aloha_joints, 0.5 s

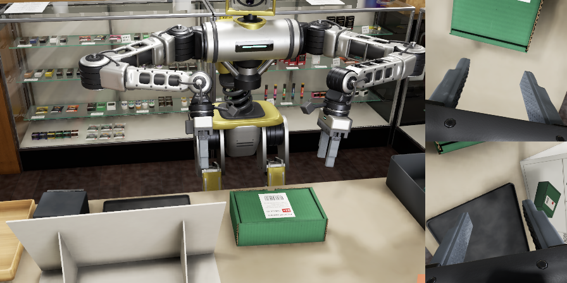R joints 84 58 -90 132 60 -83 -9, 409 -198 180, 42 -3 -91, 90 -7 42, 60. L joints 88 43 -88 109 84 -79 -28, 449 123 191, 16 -15 -98, -98 8 -17, 60. Torso joints 444. Base. Camera 1477 -344 818, -87 14 -47, 15 99 0
[1.534, 0.747, -1.537, 1.906, 1.459, -1.384, -0.494, 0.55, 1.470, 1.010, -1.576, 2.305, 1.041, -1.455, -0.162, 0.54, 0.444, 0.000, 0.000, 0.000]

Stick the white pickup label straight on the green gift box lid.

done
